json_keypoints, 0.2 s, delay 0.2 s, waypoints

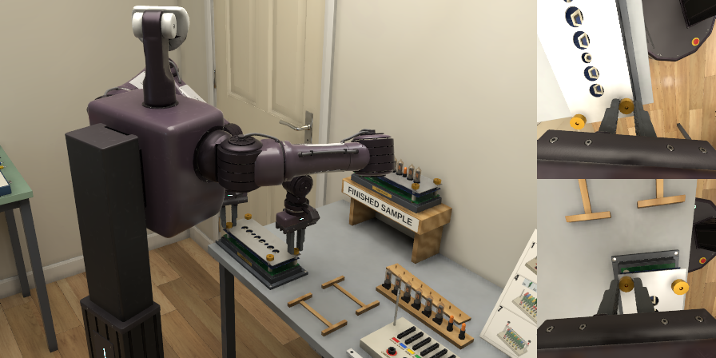R 395 -140 887, 0 0 -100, -96 28 0, 22. L 381 109 885, 0 0 -100, -85 52 0, 22. Base. Camera -716 -944 1741, 70 57 -42, 63 -77 1
{"right": {"points": [394.8, -140.3, 1007.0, 415.0, -146.1, 887.0, 375.0, -134.4, 886.9]}, "left": {"points": [380.9, 108.7, 1005.4, 363.7, 119.5, 885.3, 399.2, 97.7, 885.5]}, "base": [0.0, 0.0, 0.000]}

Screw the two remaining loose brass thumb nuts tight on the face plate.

{"right": {"points": [394.1, -140.1, 1007.0, 420.6, -147.9, 887.0, 367.1, -132.3, 887.1]}, "left": {"points": [379.7, 109.0, 1005.2, 356.2, 123.6, 885.2, 403.5, 94.4, 885.3]}, "base": [0.1, 0.2, 0.000]}
